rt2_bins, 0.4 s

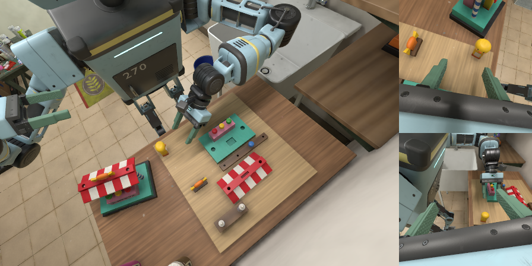R 267 -258 351, -5 92 -38, 96 14 22, 110. L 399 -30 126, 9 -67 -74, -99 -14 1, 67. Base. Camera 710 -67 682, -44 14 -89, 53 84 -13

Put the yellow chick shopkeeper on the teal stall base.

0 128 128 128 128 128 128 0 111 82 127 113 126 79 100 128 128 128
